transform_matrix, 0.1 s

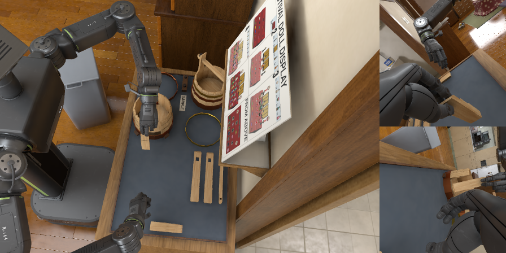R 469 -240 112, 43 26 -87, -39 92 8, 38, tips 13 14 105, 20 64 106, 5 65 105, -8 33 56, -18 33 50. L 431 21 185, -1 -22 -97, -11 97 -22, 2, tips 12 -31 105, 20 -45 106, 5 -47 105, -8 -35 47, -18 -35 43. Base. Camera 571 -463 1183, 2 46 -89, 99 8 6
right matrix: -0.815 -0.393 0.426 0.469 -0.306 0.916 0.261 -0.240 -0.492 0.082 -0.866 0.112; gripper: 0.038; thumb: 0.013 0.014 0.105; index: 0.020 0.064 0.106; middle: 0.005 0.065 0.105; ring: -0.008 0.033 0.056; little: -0.018 0.033 0.050
left matrix: -0.994 -0.107 -0.011 0.431 -0.102 0.969 -0.225 0.021 0.035 -0.222 -0.974 0.185; gripper: 0.002; thumb: 0.012 -0.031 0.105; index: 0.020 -0.045 0.106; middle: 0.005 -0.047 0.105; ring: -0.008 -0.035 0.047; little: -0.018 -0.035 0.043
base: 0.000 0.000 0.000

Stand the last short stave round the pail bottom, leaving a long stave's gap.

right matrix: -0.953 -0.140 0.269 0.509 -0.122 0.989 0.080 -0.268 -0.277 0.044 -0.960 0.107; thumb: 0.012 0.014 0.105; middle: 0.006 0.065 0.105; ring: -0.008 0.034 0.056; little: -0.018 0.033 0.049
left matrix: -0.947 -0.322 0.005 0.440 -0.322 0.945 -0.051 0.055 0.012 -0.049 -0.999 0.190; gripper: 0.000; thumb: 0.015 -0.045 0.100; index: 0.018 -0.037 0.103; middle: 0.005 -0.041 0.103; little: -0.018 -0.034 0.043
